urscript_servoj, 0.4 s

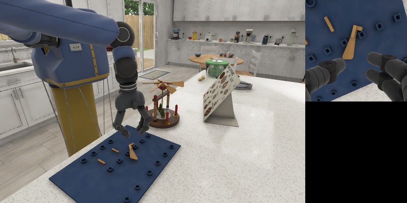R joints 107 33 -114 96 -70 13 81, 824 -179 134, 2 6 -100, 32 95 7, 34, tips 0 -29 176, 15 27 178, -15 27 178. Torso joints 777. Base. Camera 1274 -556 530, -62 67 -42, 73 68 0
servoj([1.8754, 0.5823, -1.9970, 1.6764, -1.2248, 0.2298, 1.4116])
rq_move(198)
set_thumb([0.000, -0.029, 0.176])
set_index([0.015, 0.027, 0.178])
set_middle([-0.015, 0.027, 0.178])
set_torso([0.777])
set_base([0.000, 0.000, 0.0000])

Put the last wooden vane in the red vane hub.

servoj([1.7998, 0.5941, -2.0221, 1.6542, -1.1646, 0.1549, 1.5782])
set_thumb([0.000, -0.028, 0.177])
set_base([0.000, 0.000, -0.0001])
